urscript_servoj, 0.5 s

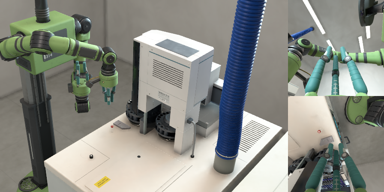R joints 117 5 -122 83 -57 68 141, 487 8 127, 0 0 -100, -97 -22 0, 18. L joints 3 -8 -38 89 -5 83 -123, 330 -21 263, 0 0 100, -100 7 0, 27. Torso joints 865. Camera 1555 -1031 1096, -54 65 -53, 76 65 4
servoj([2.0386, 0.0903, -2.1254, 1.4448, -1.0031, 1.1826, 2.4537]) # right
rq_move(211) # right
servoj([0.0575, -0.1443, -0.6556, 1.5605, -0.0806, 1.4446, -2.1521]) # left
rq_move(187) # left
set_torso([0.865])

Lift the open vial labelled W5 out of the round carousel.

servoj([1.9036, -0.2245, -2.0968, 0.9155, -0.9289, 1.3375, 2.4536]) # right
servoj([0.0579, -0.1459, -0.6565, 1.5587, -0.0818, 1.4438, -2.1531]) # left
